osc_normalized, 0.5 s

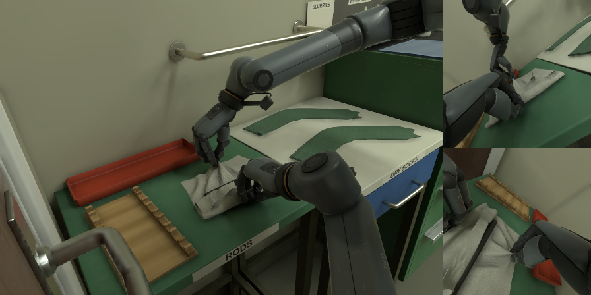R 621 67 42, 5 -2 -100, 30 95 0, 0, tips 16 38 125, 24 50 125, 6 50 126, -13 48 121. L 471 83 20, 40 -5 -92, -91 12 -40, 0, tips 16 -41 123, 24 -51 125, 6 -50 124, -13 -51 121. Camera 125 480 425, 66 -58 -48, -69 -72 -7

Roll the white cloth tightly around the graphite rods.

[-0.065, 0.011, 0.086, 0.000, 0.000, 0.000, 1.00, 0.000, 0.000, 0.000, 0.000, 0.000, 0.000, 0.000, 0.000, 0.000, 0.000, 0.000, 0.000, 0.000, 0.000, 0.000, 0.000, 0.000, 0.000, 1.00, 0.030, -0.162, -0.095, -0.007, 0.101, -0.054, 0.000, 0.046, -0.025, 0.000, 0.000, 0.000]
